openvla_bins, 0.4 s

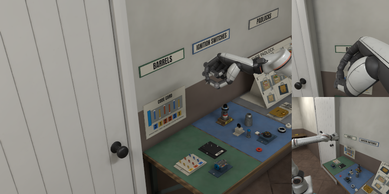R 243 -57 1487, -71 67 24, -52 -72 46, 0, tips 24 57 155, 27 75 157, 9 62 95, -14 58 85, -30 57 77. Base. Camera 1144, -8 -87 -49

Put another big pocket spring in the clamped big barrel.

129 106 92 107 124 129 0 128 128 128 128 128 128 128 128 128 128 128 128 128 128 128 128 128 128
